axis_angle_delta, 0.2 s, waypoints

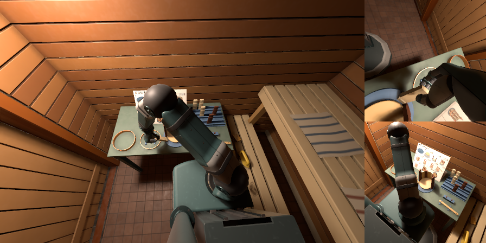R 387 330 929, 32 -47 -82, -30 77 -56, 20, tips 15 29 124, 23 64 125, 7 64 125. Base. Head -4 58. Camera 9 169 1744, 53 -4 -85, -7 -100 0

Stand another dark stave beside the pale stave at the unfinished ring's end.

position: 0.3 -0.6 0.2; gripper: 1.8; thumb: 0.0 0.1 0.0; index: 0.0 0.0 0.0; middle: 0.0 0.0 0.0
base: 0.0 0.0 0.0
